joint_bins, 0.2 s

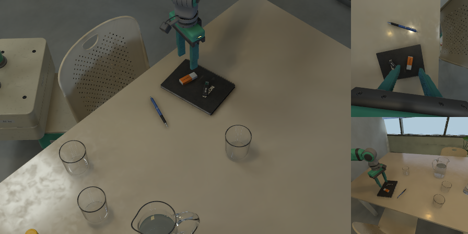R joints -9 86 101 118 -81 -82 37, 404 -346 121, 0 -1 -100, -55 84 -1, 60. Camera 398 -1505 1396, -2 59 -81, 100 -1 -3

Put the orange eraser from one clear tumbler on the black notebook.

128 133 122 130 121 125 128 120
